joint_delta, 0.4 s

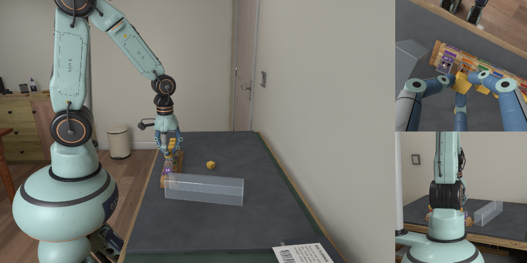R joints -18 -2 140 -5 35 -62, 264 89 126, 1 -1 -100, 10 100 0, 24, tips 0 -18 145, 19 10 146, -18 10 146. Torso joints 274. Base. Camera 383 -762 529, -1 93 -36, 100 0 -2

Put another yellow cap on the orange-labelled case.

R489513501503485454486t500507497i488494494m513494494 B500500500
